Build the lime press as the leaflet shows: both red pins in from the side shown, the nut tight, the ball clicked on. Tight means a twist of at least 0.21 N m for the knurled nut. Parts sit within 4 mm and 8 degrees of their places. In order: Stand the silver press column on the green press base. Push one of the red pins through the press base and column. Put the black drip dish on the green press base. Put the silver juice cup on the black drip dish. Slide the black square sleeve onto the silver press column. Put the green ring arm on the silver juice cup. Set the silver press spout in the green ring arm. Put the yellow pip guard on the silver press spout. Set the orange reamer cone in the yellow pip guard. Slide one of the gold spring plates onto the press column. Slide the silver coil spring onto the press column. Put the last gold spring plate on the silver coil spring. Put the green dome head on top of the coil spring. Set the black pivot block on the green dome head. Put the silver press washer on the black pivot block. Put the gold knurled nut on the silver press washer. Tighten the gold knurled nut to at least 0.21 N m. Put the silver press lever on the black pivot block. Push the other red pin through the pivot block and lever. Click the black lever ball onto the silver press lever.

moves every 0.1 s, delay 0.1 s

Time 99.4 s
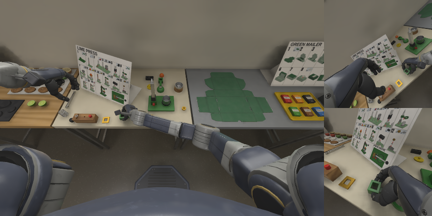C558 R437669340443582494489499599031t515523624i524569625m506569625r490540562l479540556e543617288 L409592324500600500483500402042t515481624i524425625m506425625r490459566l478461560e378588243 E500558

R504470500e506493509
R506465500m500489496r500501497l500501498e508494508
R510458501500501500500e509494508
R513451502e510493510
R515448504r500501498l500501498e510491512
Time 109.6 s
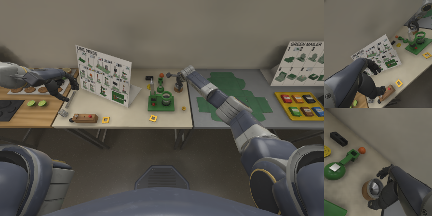C558 R529663401500600500500500600077t515501624i523592626m506593626r490541566l478539559e565598306 L409592324500600500483500401042t515481624i524425625m506425625r490459566l478461560e378588242 E500558

hold
Rt500504500i500498500m500496500
Rt500505500i500497500
Rm500495500
Rt499505500i500497500m500495500
Rt499505500i500497500m500495500
Ri500497500m500495500
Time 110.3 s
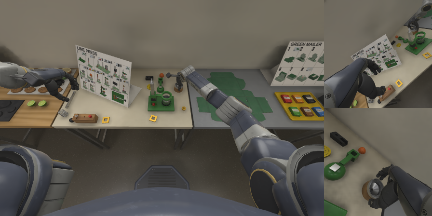C558 R529663401500600500500500600067t515506624i523589626m506587626r490541566l478539559e565597306 L409592324500600500483500402042t515481624i524425625m506425625r490459566l478461560e378588243 E500558

Rt500504500i500497500m500495500
Rt500504500i500497500m501495500
Rt500504500i500496500m501494500
Rt500499500m500500499
Ri500496500
Ri501496500
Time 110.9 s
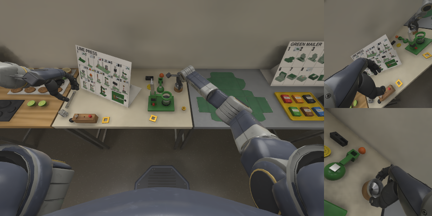C558 R529663401500600500500500600057t515510625i523583626m507581626r490541566l478539559e565597306 L409592324500600500483500402042t515481624i524425625m506425625r490459566l478461560e378588242 E500558

Ri501496500
Ri500495500
Rt500505500i499499499m500499500
R501498499t501513499i499496499m500495499r500500498l501500498
R501489499t502521498i499493499m500491499r500500497
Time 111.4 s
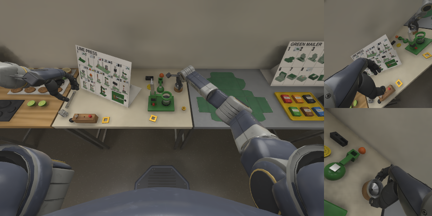C558 R529663401500600500500500600057t515509624i524579626m506582625r490541566l478539559e565597306 L409592324500600500483500402042t515481624i524425625m506425625r490459566l478461560e378588242 E500558

R501479499t502520497i499490499m500491498l501501497
R501474498t501521497i499487498m500489498r500500497
R499472495r500500497l501500498e509491503
R494469489500502500500l500500498e511492501
R489466481500504500500i499488499r500500497l500500498
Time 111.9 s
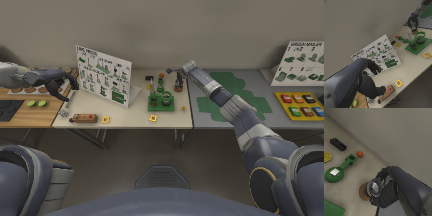C558 R529653401500600500500500600052t515512624i524580625m506580625r490541562l479540556e569595306 L409592324500600500483500402042t515481624i524425625m506425625r490459566l478461560e378589242 E500558

R483466473500506500500
R479467468500507500500r500501497l500501498
R475474463500508500500
R473482459500509500500e495503500
R471492458499509500500r500501498l500501498
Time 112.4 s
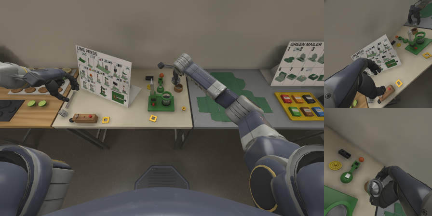C558 R519636387500600502511498599052t515512624i524579625m506580625r490541558l479541553e573596304 L409592324500600500483500402042t515481624i524425625m506425625r490459566l478461560e378589242 E500558

R473499460498509500500
R478505466498507500500
R484506475499505499500
R492504486
hold
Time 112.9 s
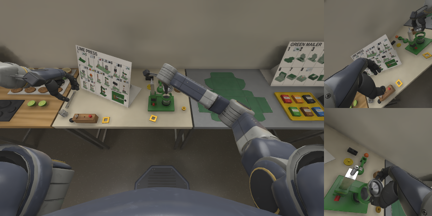C558 R506636368500600501525499597052t515512624i524579625m506580625r490542556l478541551e568600304 L409592324500600500483500401042t515481624i524425625m506425625r490459566l478461560e378589243 E500558

hold
hold
hold
hold
R502504498500500502500
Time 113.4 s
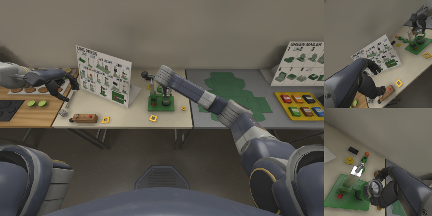C558 R506636367501600500526500597052t515512624i524579625m506580625r490542556l478541551e567600304 L409592324500600500483500402042t515481624i524425625m506425625r490459566l478461560e378589243 E500558

R502509498500500504500
R502513498e504505496
R501513499
R501512499
R501510499
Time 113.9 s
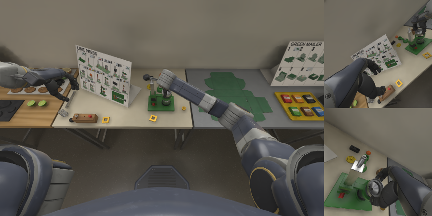C558 R506642367498600500526501597052t515512624i524579625m506580625r490542556l478541551e568602302 L409592324500600500483500402042t515481624i524425625m506425625r490459566l478461560e378588243 E500558

R501508499
R501506499
R501505499
R500505499
hold
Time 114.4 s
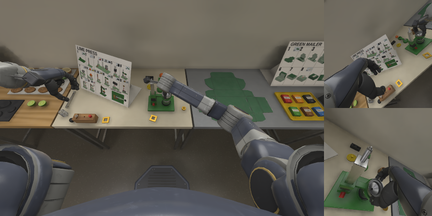C558 R506646367498600500526501597052t515512624i524579625m506580625r490542556l478541551e568604300 L409592324500600500483500401042t515481624i524425625m506425625r490459566l478461560e378588243 E500558

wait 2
R501500499t500510499i500494499m500495499
Rt500499500i500499500m500499500
Rt500499500i500502500m500502500
Rt500498500i500503500m500503500
Rt500497500i500504500m500504500
Rt500493500i500508500m500508500r500499502l500499501
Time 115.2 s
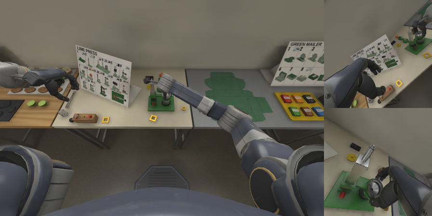C558 R506646367498600500526501597057t515510624i524581625m506582625r490542556l478541551e568604300 L409592324500600500483500402042t515481624i524425625m506425625r490459566l478461560e378588243 E500558

Ri500508500r500497503l501498505
Rm500505500r500499506l501498505
Rl501498504
Rr500499503l500500504
Rr500500502
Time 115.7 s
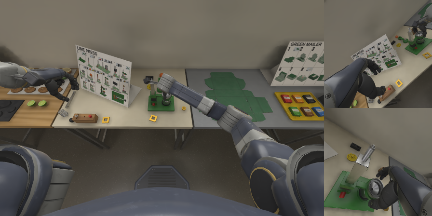C558 R506647367498600500526501597072t515503624i524590625m506590625r490540562l479539556e568604300 L409592324500600500483500402042t515481624i524425625m506425625r490459566l478461560e378588243 E500558

Rr500500502l500500503
Rr500500502
Rr500500502
hold
R501495499
R501487499
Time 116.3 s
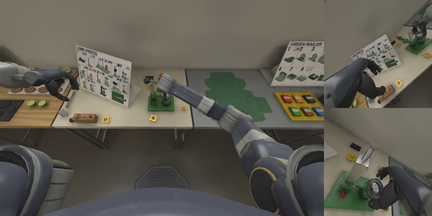C558 R506647367498600500526501597072t515503624i524590625m506590625r491540565l479539560e568604300 L409592324500600500483500402042t515481624i524425625m506425625r490459566l478461560e378588243 E500558

R501481499
R501478499
R502478499e501490507
R502481499e501490507
R501487499
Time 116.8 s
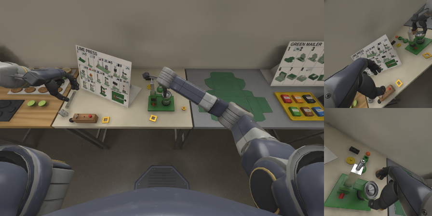C558 R506637367497600500526501597072t515503624i524590625m506590625r490540565l479539560e568601303 L409592324500600500483500401042t515481624i524425625m506425625r490459566l478461560e378588243 E500558

hold
R501498499
hold
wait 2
B501500500
B508501500
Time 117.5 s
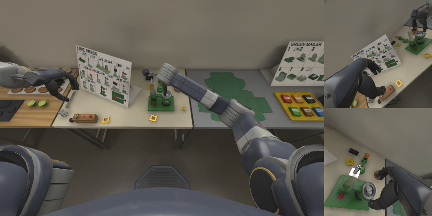C558 R506634367498600500526501597072t515503624i524590625m506590625r490540565l479539560e568600304 L409592324500600500483500402042t515481624i524425625m506425625r490459566l478461560e378588243 E500558

B520502500
B533502500
B540503500
B540503501
B533503500
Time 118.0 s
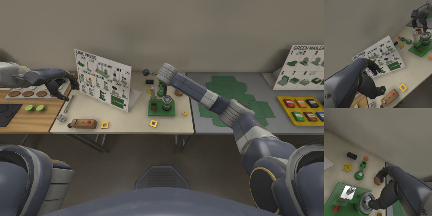C558 R506634368498600500526500597072t515503624i524590625m506590625r490540565l479539560e568600305 L409592324500600500483500401042t515481624i524425625m506425625r490459566l478461560e378588244 E500558

B522501500
hold
hold
hold
L501500500
